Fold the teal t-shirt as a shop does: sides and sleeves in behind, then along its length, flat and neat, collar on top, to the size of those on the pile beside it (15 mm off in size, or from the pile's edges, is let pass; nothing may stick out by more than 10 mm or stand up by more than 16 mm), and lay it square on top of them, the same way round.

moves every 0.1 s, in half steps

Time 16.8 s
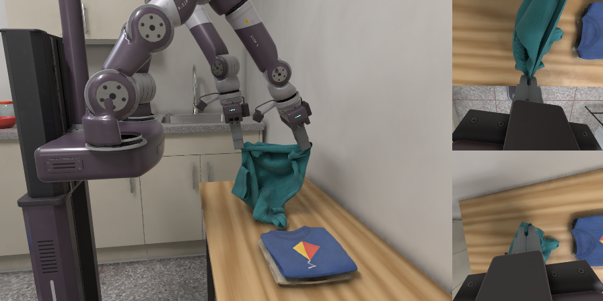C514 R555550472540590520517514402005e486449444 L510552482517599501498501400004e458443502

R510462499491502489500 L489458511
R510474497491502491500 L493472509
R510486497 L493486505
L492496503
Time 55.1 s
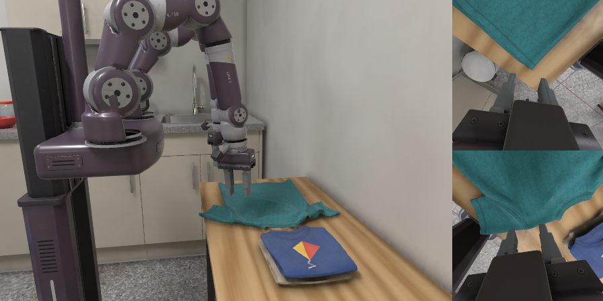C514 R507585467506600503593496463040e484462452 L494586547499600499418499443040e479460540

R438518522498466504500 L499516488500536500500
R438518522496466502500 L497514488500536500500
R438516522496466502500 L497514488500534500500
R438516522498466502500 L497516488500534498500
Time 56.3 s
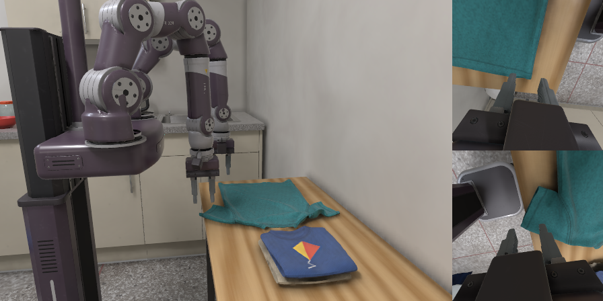C514 R482593476501600501599499511040e474467466 L494593542499600499401499490040e483467538

L498498498
hold
hold
R498504498 L498504498500500500494
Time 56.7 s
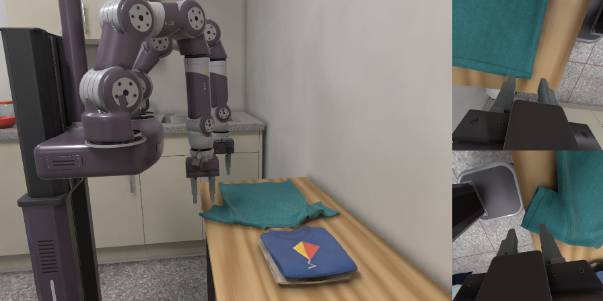C514 R482593476501600501599499511040e474467467 L494593542499600499401499489040e483467538

R498510498 L496510498
R498518498 L496518500
R500524498 L496524500
R498528498 L496526500
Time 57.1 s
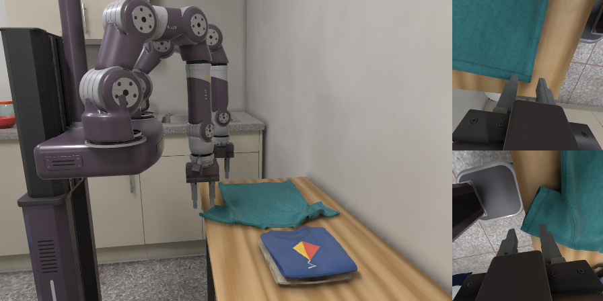C514 R482597476500600500599500511040e475470468 L494597543499600499401499490034e484470539

R500528498 L494528501
R498528496e512526513 L494528501
R498526496 L494526501
R498520496 L496520500
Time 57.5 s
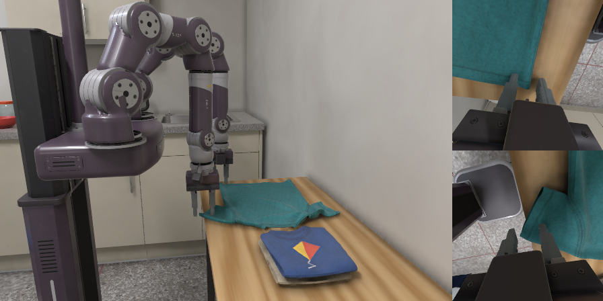C514 R482603475500600500599500511040e477476470 L493604543499600499401499489034e486476540

R500512500e511514511 L498512500
R500506498 L498506498
hold
hold
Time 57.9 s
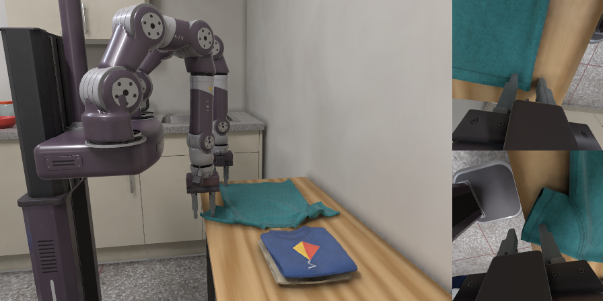C514 R482604475501600501599499511040e479478472 L493605543499600500401499489034e485478540

R498500498500500500493 L498500498500500500493
hold
R500500500500500500493 L498500498500500500493
hold
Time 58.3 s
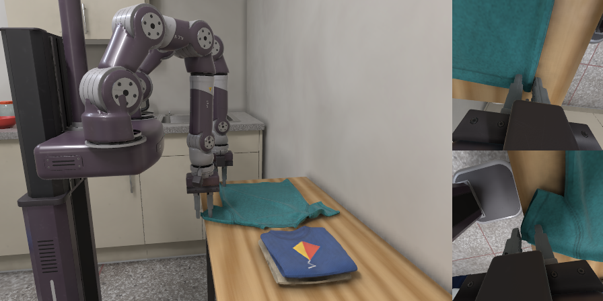C514 R482604476501600500599499511026e479478472 L493605543499600500401499489020e485478540

R500500498500500500493 L498500498500500500493
hold
R498500498500500500493 L498500498500500500495
hold
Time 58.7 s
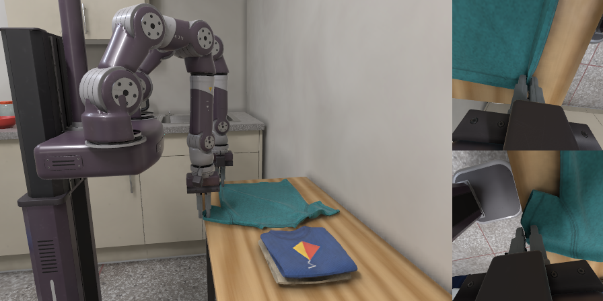C514 R483604475501600500599499511012e479478472 L493605543499600500401499489008e485478540

R498500498500500500496 L498500498500500500497
hold
R500500498500500500497 L498500498500500500497
hold
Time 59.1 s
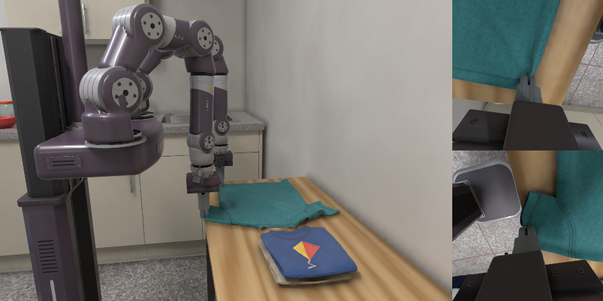C514 R483604475501600500599499511003e479478472 L493605543500600500401500489002e485478540

hold
L498500498500500500504
R498500500500500500497
L498502498
hold
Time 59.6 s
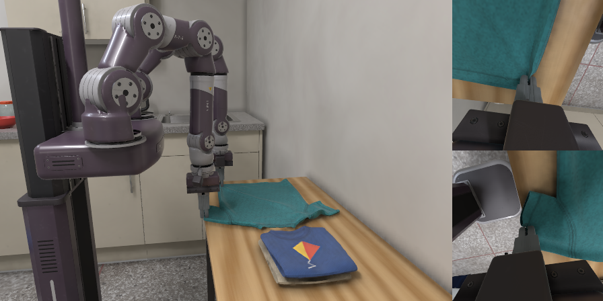C514 R482604476501600500599499511003e479478472 L493605543500600500401500489003e485478540

R500500498500500500504
hold
hold
hold
hold
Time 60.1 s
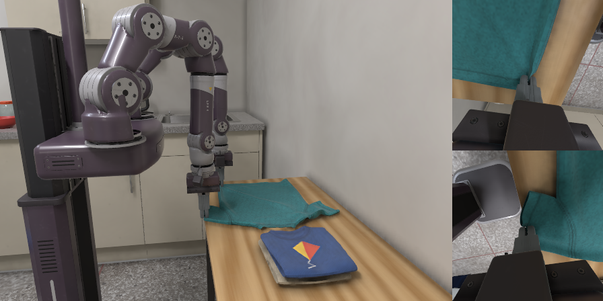C514 R483604475501600500599499511003e479478472 L493605543500600500401500489003e485478540

R500492500500500500490e500502502 L498498498500500500490e488502497
R500482500e498484498 L498494498
R502470500 L500488500
R506462499 L502482500
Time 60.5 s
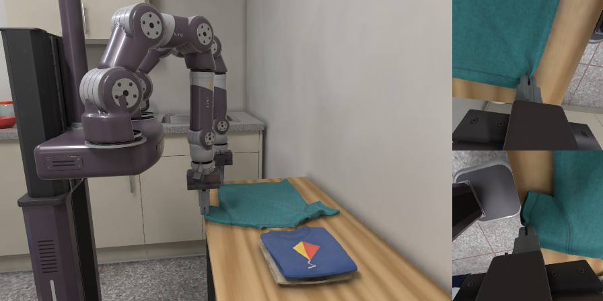C514 R483601476501600500599499511003e478475471 L493604543500600500401500490002e483477539

R512458499 L502480500
R516456500 L504480500
R522456501 L508480499
R529458503 L510482499
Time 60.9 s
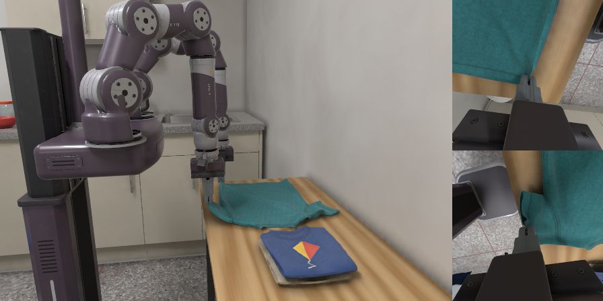C514 R487592476500600501599500511003e477466467 L494600543500600500401500489002e482474539

R534460502 L512486499
R536464502 L514488500498500502500
R541470503 L516488500498500504500
R543472503498500502500 L514488500499500508500
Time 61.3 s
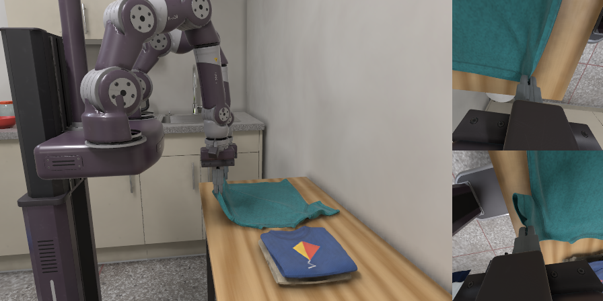C514 R494585477500600501599500511003e478461462 L497597544498600499401498489002e482472538

R545476503498500504500 L516490500499500508500
R547480502498500504500 L516492500499500510500
R549488504498500504500 L518492500499502510500
R549492504500500504500 L516494500499500510500
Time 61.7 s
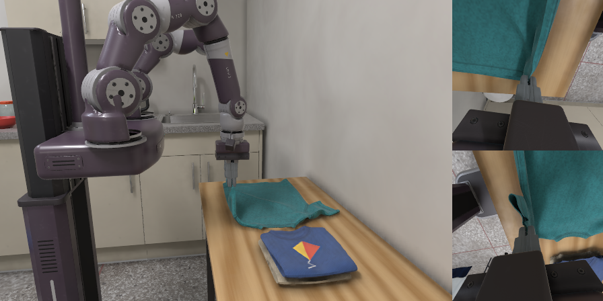C514 R504580478496600500599504511003e482461460 L501596544491600499401491490002e484473538

R547494502500502504500 L518496500499500508500
R549494504498502504500 L516496500499500508500
R549498504498500504500 L518496500499500508500
R549500504 L516498500499500510500
